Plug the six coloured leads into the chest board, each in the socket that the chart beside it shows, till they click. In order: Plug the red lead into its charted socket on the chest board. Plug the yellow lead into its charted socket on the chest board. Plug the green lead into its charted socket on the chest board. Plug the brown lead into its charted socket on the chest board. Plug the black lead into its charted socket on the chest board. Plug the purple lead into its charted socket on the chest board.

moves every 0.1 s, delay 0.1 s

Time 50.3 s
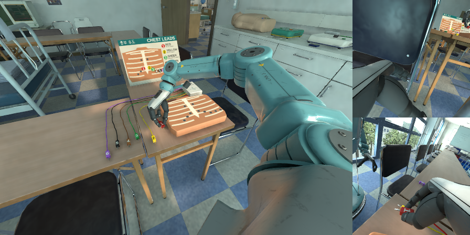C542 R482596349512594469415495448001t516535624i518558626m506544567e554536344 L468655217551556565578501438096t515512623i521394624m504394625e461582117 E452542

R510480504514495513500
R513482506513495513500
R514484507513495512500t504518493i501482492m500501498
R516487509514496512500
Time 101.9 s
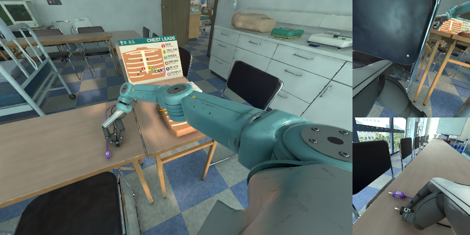C542 R435613336520583448406500465000t515536623i516558624m506544567e501558330 L468655217551556565578501438096t515512623i521394624m504394625e461582117 E452542

R504487502
R507478503501500501500m500501498
R509470503502499502500
R512463503504498503500
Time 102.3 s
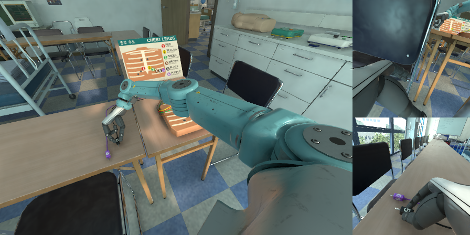C542 R437608337519583448406500465000t515536623i516558624m506544564e506554334 L468655217551556565578501438096t515512623i521394624m504394625e461582117 E452542

R515458504507498506500
R521458506510497508500
R528462508513495510500e547472514
R534471510514495510500
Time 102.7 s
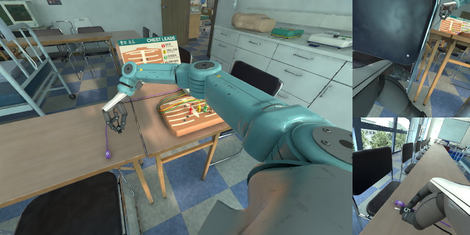C542 R443592340514590458408496462000t515536623i516558624m506545563e521544342 L468655217551556565578501438096t515512623i521394624m504394625e461582117 E452542

R539480511514495510500
R542488513513495511500
R543494513513494511500
R544498513514494510500
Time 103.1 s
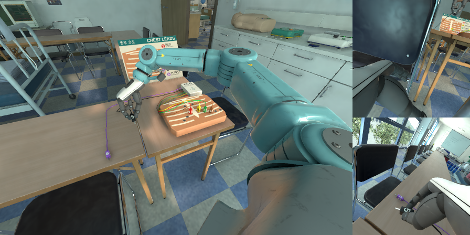C542 R458583345501598479412491454000t515536623i516558624m506545563e544537345 L468655217551556565578501438096t515512623i521394624m504394625e461582117 E452542

R544500514514495510500
R544500514514495510500
R544501514514495510500
R545500514514495510500
